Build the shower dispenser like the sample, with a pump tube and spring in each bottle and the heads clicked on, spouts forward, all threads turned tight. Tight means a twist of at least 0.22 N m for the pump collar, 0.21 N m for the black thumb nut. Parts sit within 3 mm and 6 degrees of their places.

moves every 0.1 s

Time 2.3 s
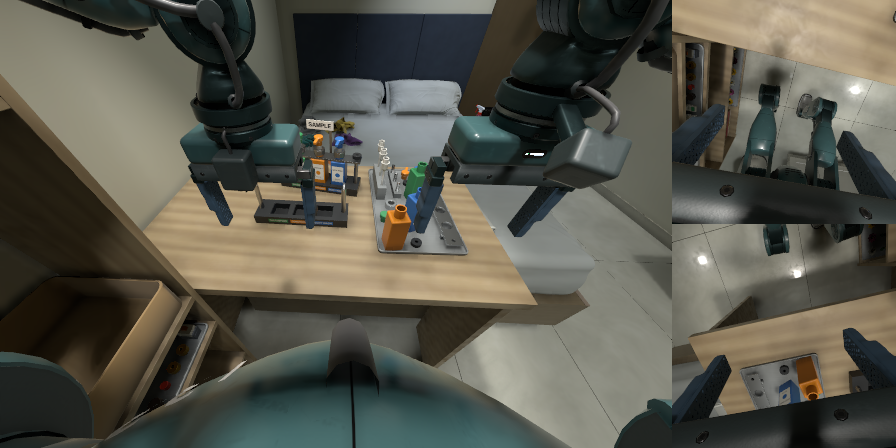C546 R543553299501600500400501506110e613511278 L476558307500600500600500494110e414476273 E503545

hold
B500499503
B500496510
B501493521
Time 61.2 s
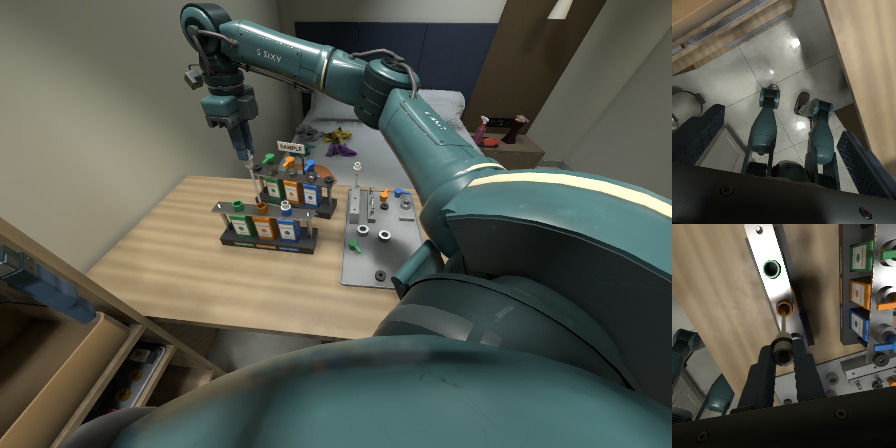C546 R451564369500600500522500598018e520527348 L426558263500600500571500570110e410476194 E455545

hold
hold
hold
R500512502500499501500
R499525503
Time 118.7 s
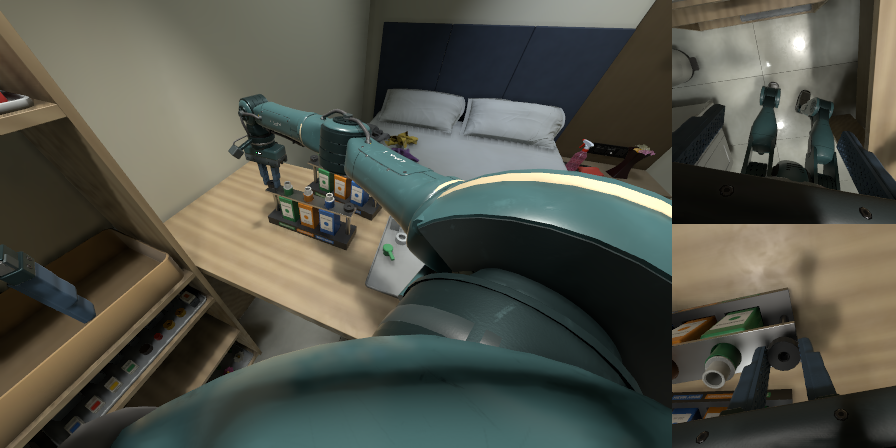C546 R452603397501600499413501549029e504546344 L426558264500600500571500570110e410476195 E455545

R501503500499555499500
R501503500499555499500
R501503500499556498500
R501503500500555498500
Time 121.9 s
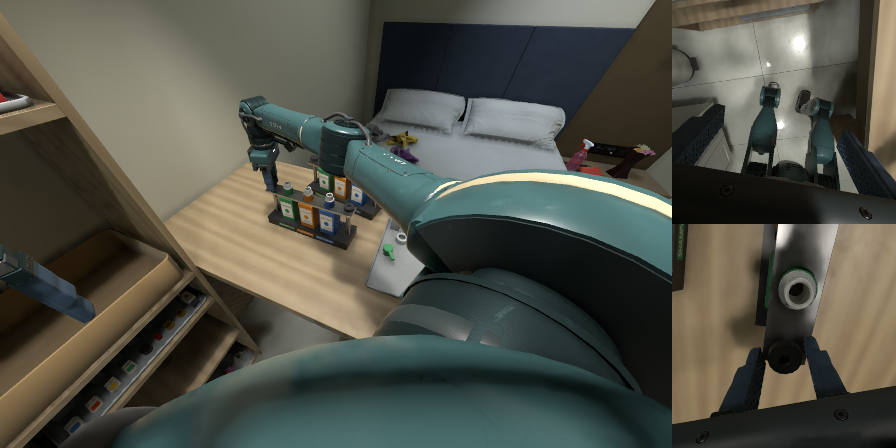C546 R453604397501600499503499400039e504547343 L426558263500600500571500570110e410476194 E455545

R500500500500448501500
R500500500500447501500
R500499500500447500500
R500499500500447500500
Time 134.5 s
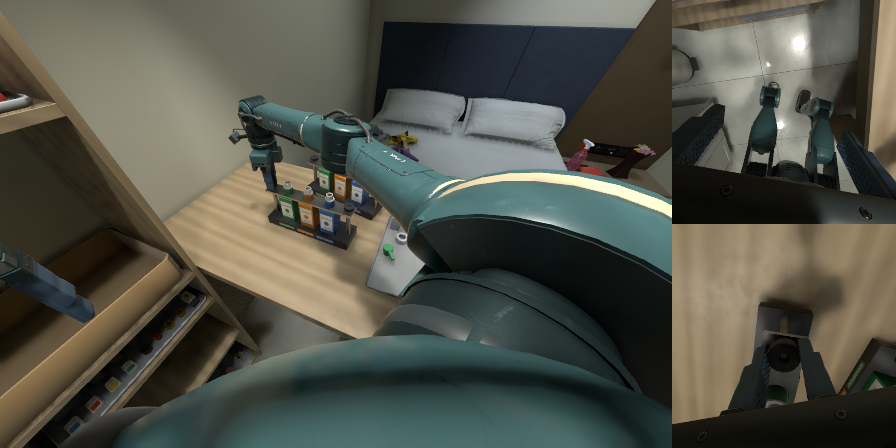C546 R452604397501600500505500600028e504546344 L426557263500600500571500570110e410476194 E455545

R501500499499554499500
R501500499499554499500
R501500499499555499500
R500500499499554499500
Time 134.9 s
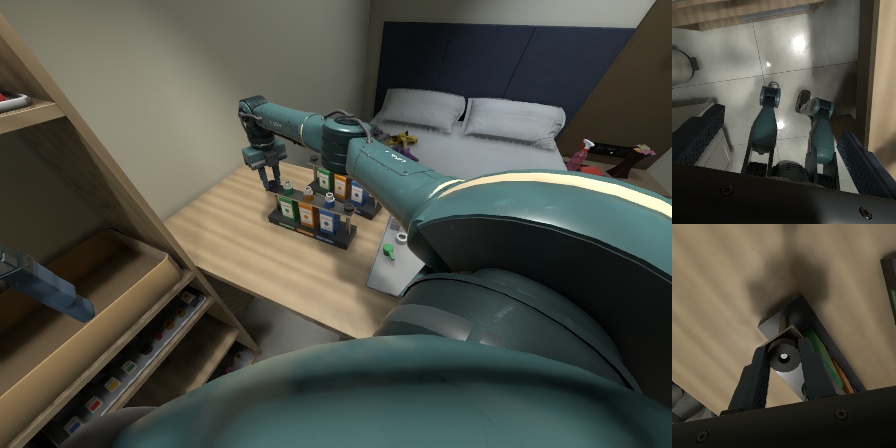C546 R452604397501600500581499559028e505546344 L426558263500600500571500570110e410476194 E455545

R500500499499554498500
R500500499499553498500
R500500499500554498500
R500500499500554498500
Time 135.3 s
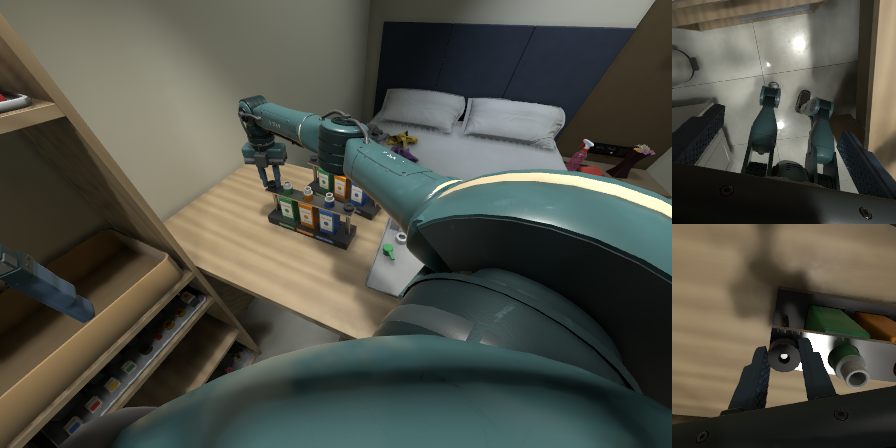C546 R452604397501600499599499484028e503546343 L426557263500600500571500570110e410476194 E455545

R500500499500554498500
R500500499500554498500
R500500499499554498500
R500500499499554499500
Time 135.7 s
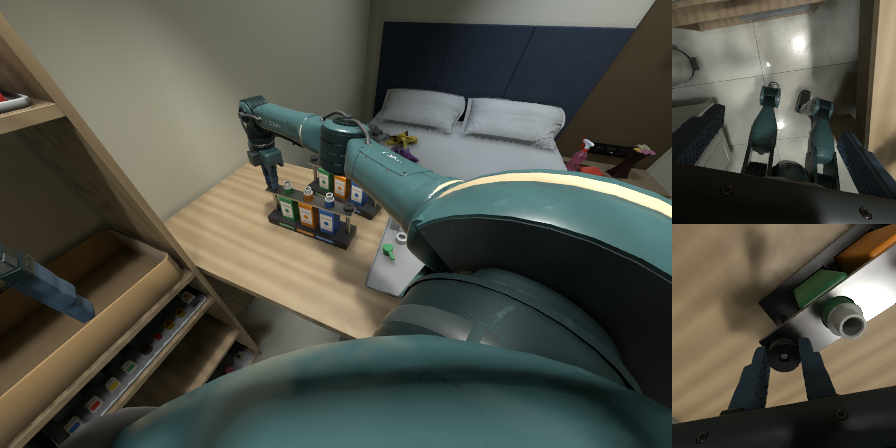C546 R452604397501600499557499418028e503546343 L426557263500600500571500570110e410476194 E455545

R499500499499554499500
R499500499499553499500
R499500499499554499500e496503498
R499500499499542499500
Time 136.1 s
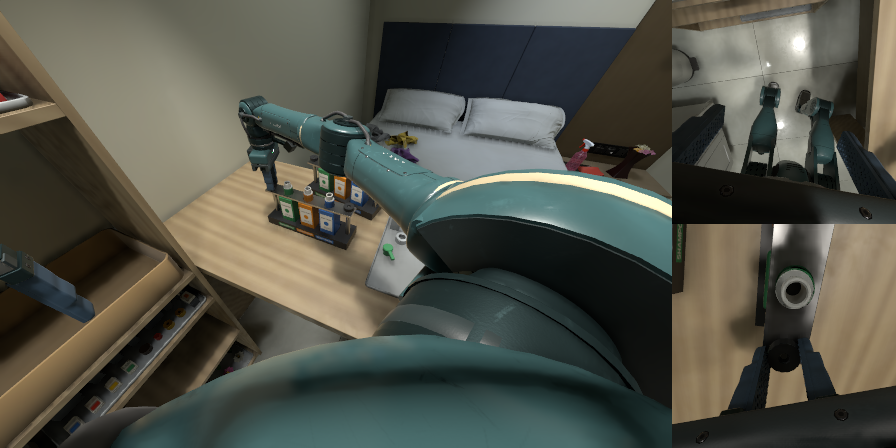C546 R453604397501600499482499402028e504547343 L426557263500600500571500570110e410476194 E455545

R499500499499522500500
hold
hold
hold
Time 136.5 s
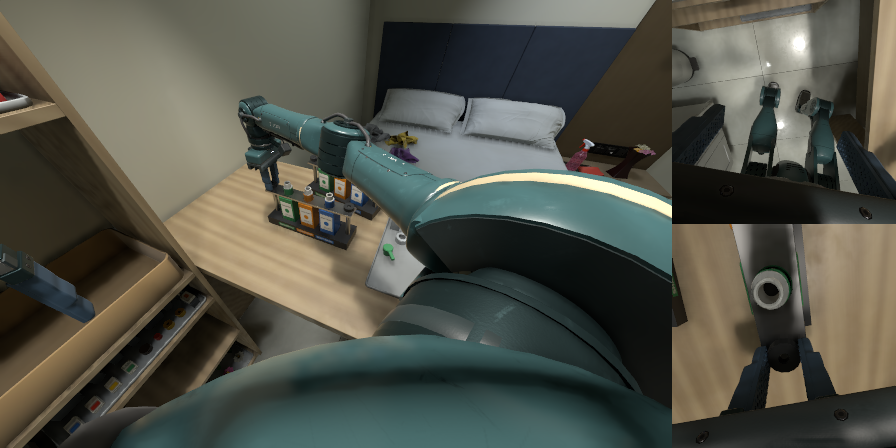C546 R453604397502600499463500407028e503547343 L426558263500600500571500570110e410476194 E455545

R499500500500500500510
hold
hold
hold
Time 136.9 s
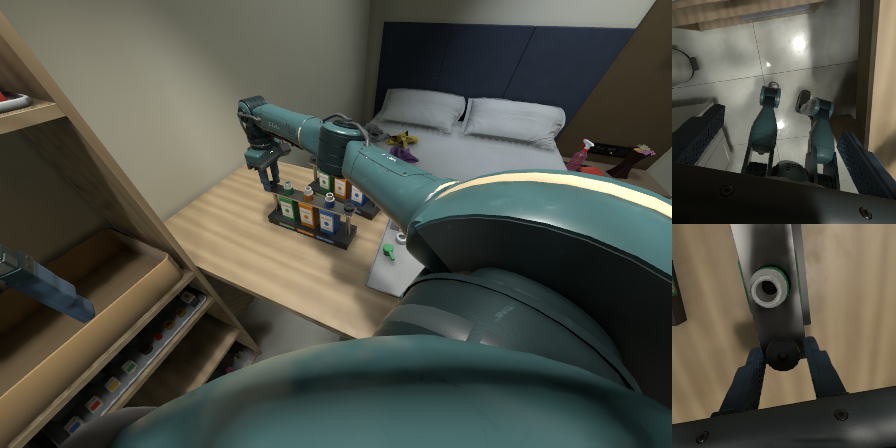C546 R452604396502600499463500407038e503547343 L426558263500600500571500570110e410476194 E455545

R501500500499487500500
R501500500499466501500
R500500500500451501500
R500500500501446501500
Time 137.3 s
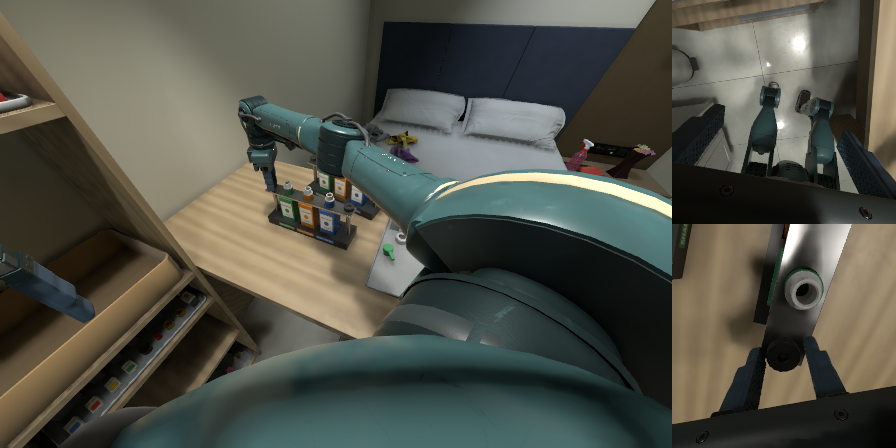C546 R452604396502600499515498401038e503547343 L426558263500600500571500570110e410476194 E455545

R500500500500445501500
R500500500500445501500
R500500500500444501500
R501500500500444501500
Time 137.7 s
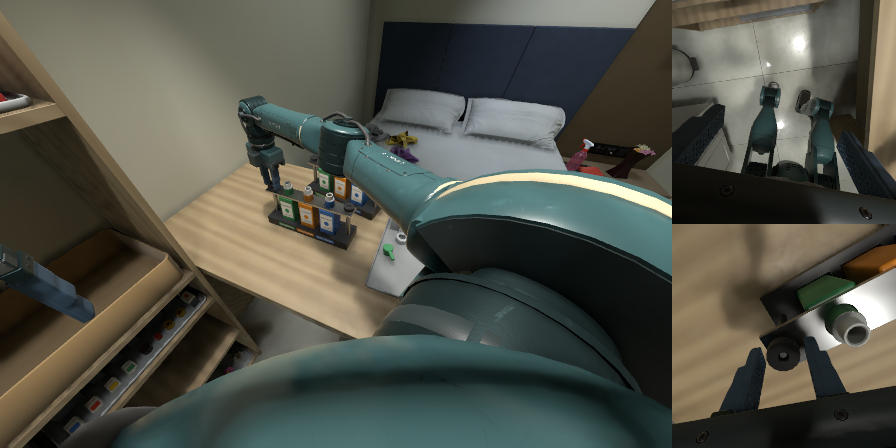C546 R452604396501600499576498435038e503547343 L426558263500600500571500570110e410476194 E455545

R500500500500445501500
R499500500500444501500
R499500500500445501500
R500500500500445501500
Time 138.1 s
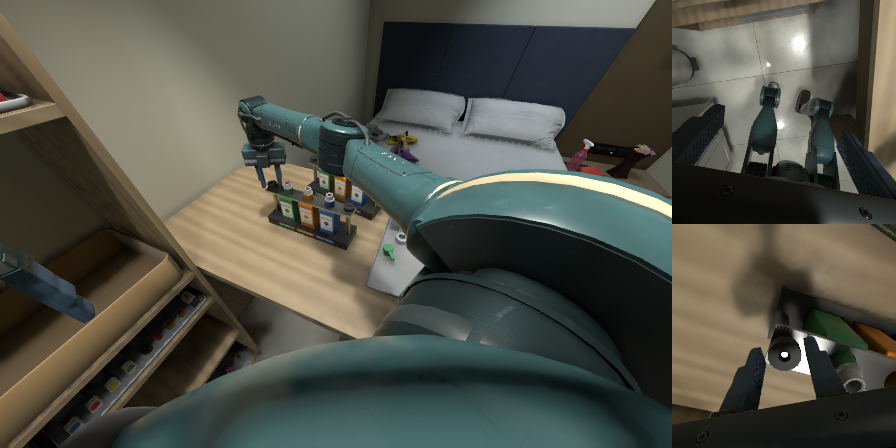C546 R452604396501600499598499520038e503546343 L426558263500600500571500570110e410476194 E455545

R501500500500445501500
R500500500500445501500
R499500500500445501500
R499500500500445501500
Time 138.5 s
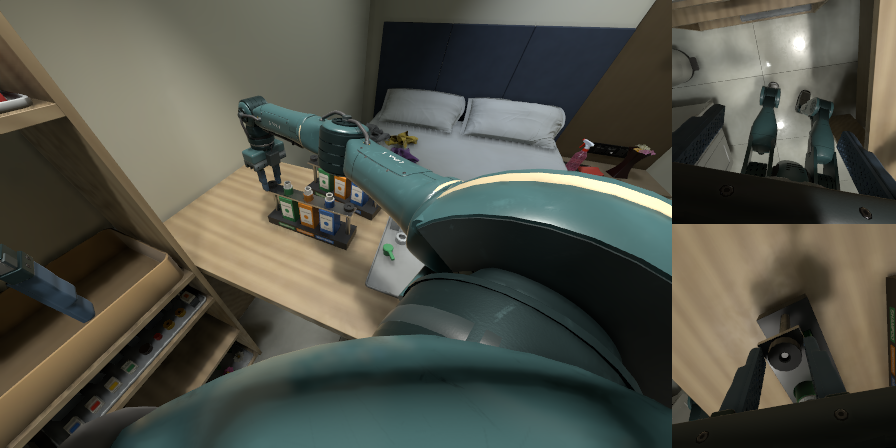C546 R452604396501600499553500585038e503546343 L426558263500600500571500570110e410476194 E455545

R500500501500445501500
R500500501500444501500
R500499500500457501500
R500499500500478501500
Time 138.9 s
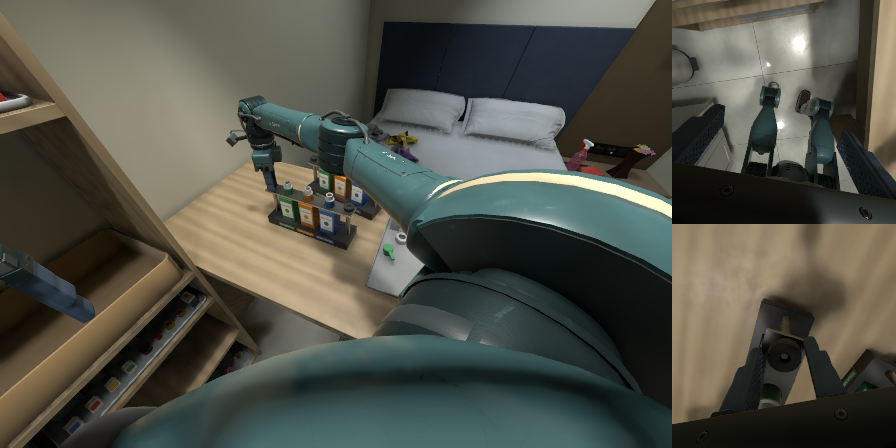C546 R452604396501600499487501599038e503546343 L426558263500600500571500570110e410476194 E455545

R501500500
hold
hold
R500500500500500500480
hold
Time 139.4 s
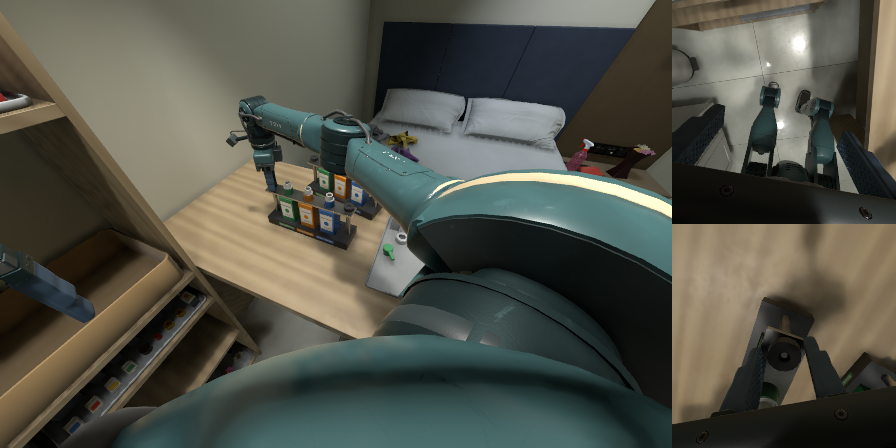C546 R453604396501600499486501599037e504546343 L426558263500600500571500570110e410476194 E455545

hold
hold
hold
hold
R500500500500511499500
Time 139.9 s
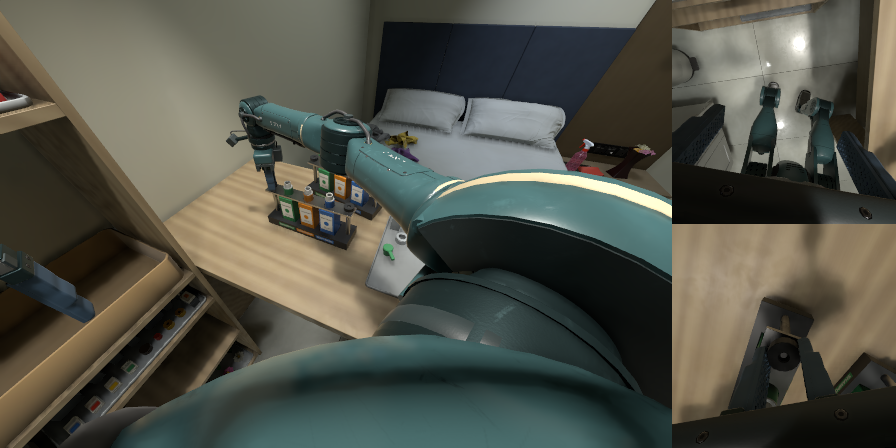C546 R453604397501600499486501599028e504546343 L426558263500600500571500570110e410476194 E455545

R500500500500532499500
R500500500500546499500
R500500500500550499500
R500500500499552499500
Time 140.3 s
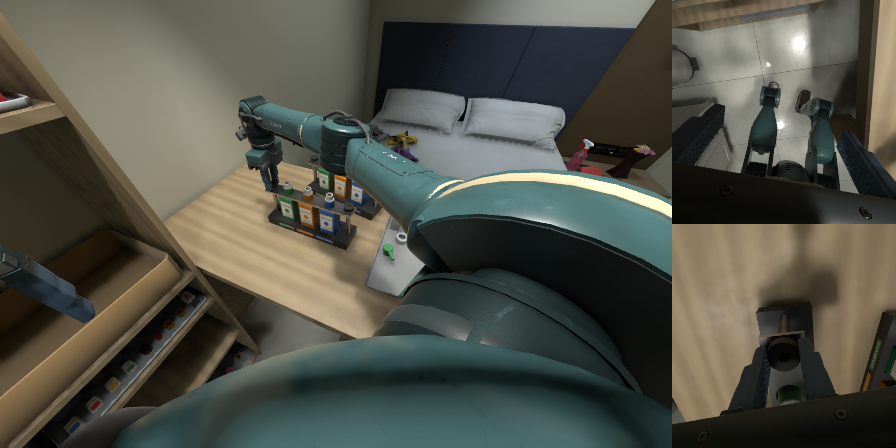C546 R452604397501600499542500591028e504546343 L426558263500600500571500570110e410476194 E455545

R500500500499552499500
R500500500499551499500
R500500500499552499500
R500500500499552499500
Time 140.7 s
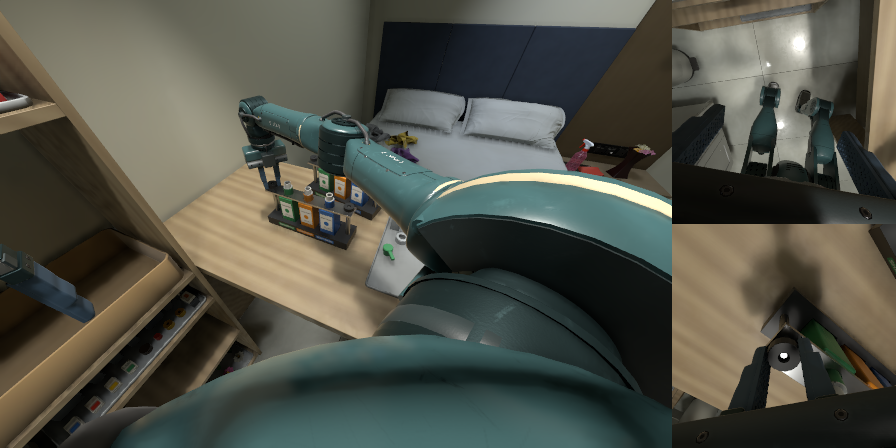C546 R452604397501600499593500536028e503546343 L426558263500600500571500570110e410476194 E455545

R500500500500551499500
R500500500500551499500
R500500500500552499500
R500500500499552498500
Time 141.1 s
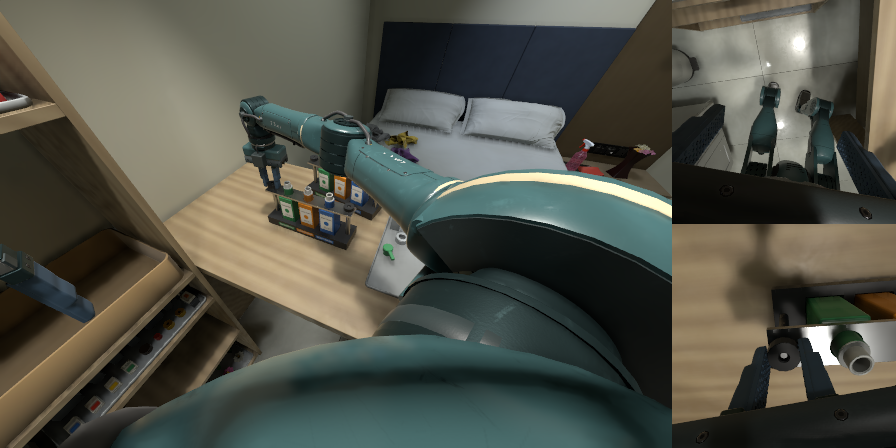C546 R452604397500600499593500463028e504546343 L426558263500600500571500570110e410476194 E455545

R500500500499552498500
R499500500500540499500
R499500500500520500500
hold
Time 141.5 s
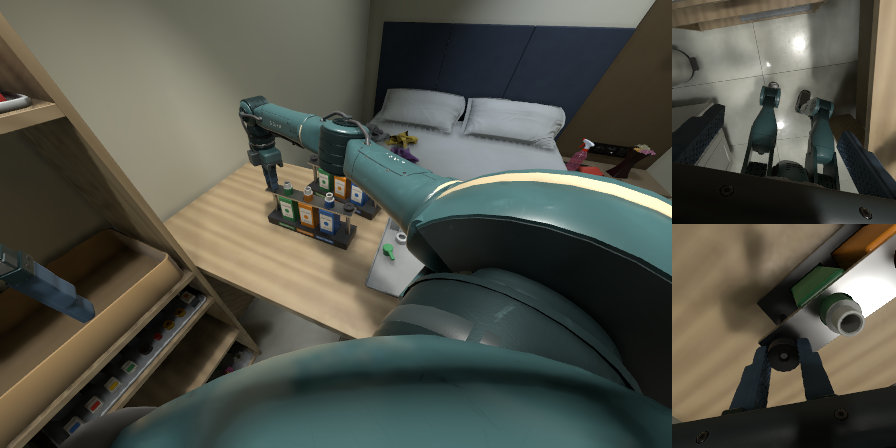C546 R452604397500600498561498420027e503546343 L426558263500600500571500570110e410476194 E455545

hold
R499500500500502500527
hold
hold
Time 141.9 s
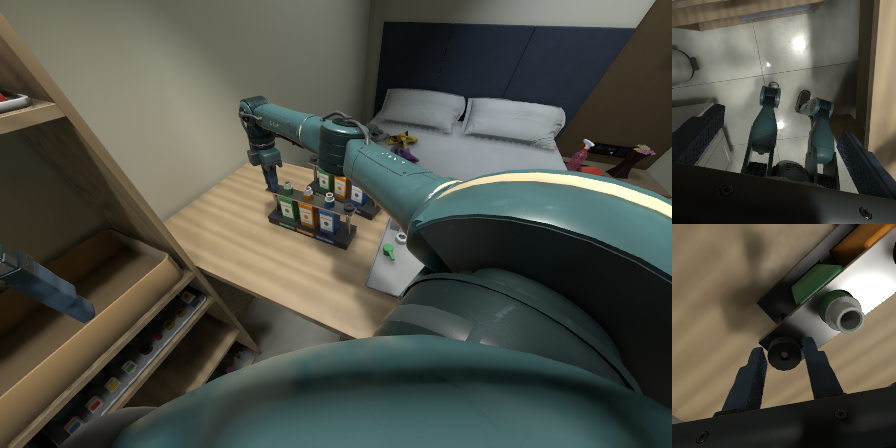C546 R452604397500600498559499419035e503546343 L426558263500600500571500570110e410476194 E455545

hold
hold
hold
hold
R501495500
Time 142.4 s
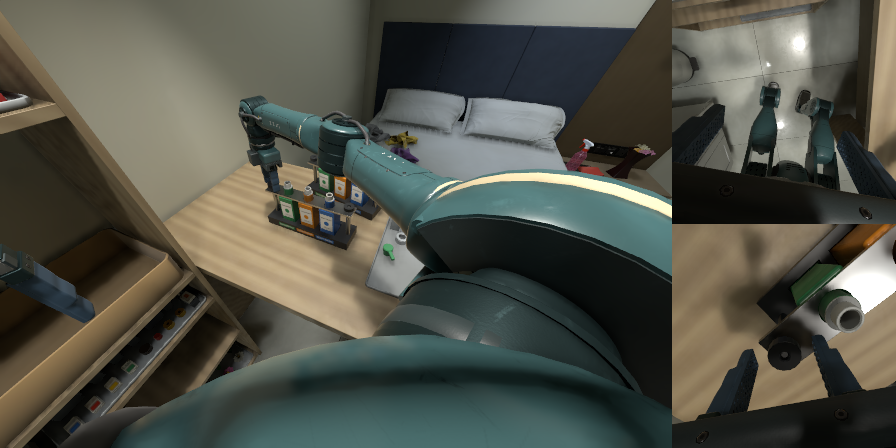C546 R452604397500600498559498419054e503546343 L426558263500600500571500570110e410476194 E455545

R501488500500499500500
R505474498500495500500
R511464496500490500500
R526470493500487500500e542498515
